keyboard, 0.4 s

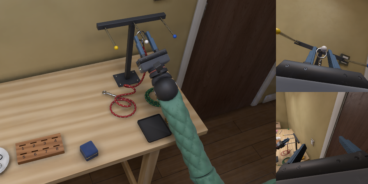R 596 355 1145, -95 7 30, 24 -43 87, 110. L 78 666 884, -46 -53 72, 88 -16 44, 37. Camera 1838, 7 73 67, 100 -9 0

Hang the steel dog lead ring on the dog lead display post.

L> z25
